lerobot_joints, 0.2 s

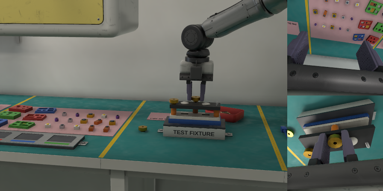R joints 83 46 -114 105 77 -64 -118, 477 -244 111, 0 0 -100, 0 -100 0, 26. L joints 82 34 -82 116 85 -96 80, 448 107 295, 0 0 -100, 0 100 0, 94. Torso joints 401. Base. Camera -658 -294 369, 96 18 -22, 18 -98 0
{"right_j1.pos": 83.3, "right_j2.pos": 46.5, "right_j3.pos": -113.6, "right_j4.pos": 104.7, "right_j5.pos": 77.3, "right_j6.pos": -63.9, "right_j7.pos": -117.9, "right_grip.pos": 27, "left_j1.pos": 81.5, "left_j2.pos": 34.5, "left_j3.pos": -81.6, "left_j4.pos": 115.7, "left_j5.pos": 85.2, "left_j6.pos": -96.2, "left_j7.pos": 80.5, "left_grip.pos": 100, "t1.pos": 401.2, "forward.pos": 0.0, "left.pos": 0.0, "turn_left.pos": 0.0}

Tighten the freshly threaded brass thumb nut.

{"right_j1.pos": 81.3, "right_j2.pos": 47.1, "right_j3.pos": -111.1, "right_j4.pos": 104.7, "right_j5.pos": 76.4, "right_j6.pos": -65.3, "right_j7.pos": -89.4, "right_grip.pos": 16, "left_j1.pos": 81.4, "left_j2.pos": 34.4, "left_j3.pos": -81.6, "left_j4.pos": 115.6, "left_j5.pos": 85.1, "left_j6.pos": -96.2, "left_j7.pos": 80.5, "left_grip.pos": 100, "t1.pos": 401.8, "forward.pos": 0.0, "left.pos": -0.1, "turn_left.pos": 0.0}
